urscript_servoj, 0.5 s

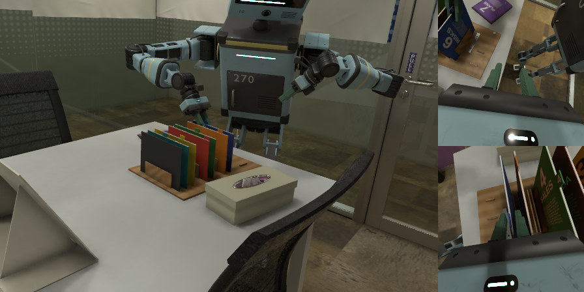R joints 107 53 -95 118 -107 39 8, 504 -113 142, 33 59 -73, 87 -49 0, 18. L joints 94 64 -59 128 -59 73 -49, 349 155 262, -23 -67 -71, -94 33 -1, 39. Torso joints 407. Base. Camera 1844 225 576, -92 -20 -34, -23 97 7
servoj([1.8594, 0.9256, -1.6568, 2.0533, -1.8712, 0.6792, 0.1436]) # right
rq_move(212) # right
servoj([1.6392, 1.1174, -1.0374, 2.2292, -1.0230, 1.2788, -0.8619]) # left
rq_move(165) # left
set_torso([0.407])
set_base([0.000, 0.000, 0.0000])

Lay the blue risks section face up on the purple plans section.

servoj([1.8571, 0.9229, -1.6562, 2.0490, -1.8752, 0.6779, 0.1444]) # right
rq_move(247) # right
set_base([0.000, 0.000, 0.0002])
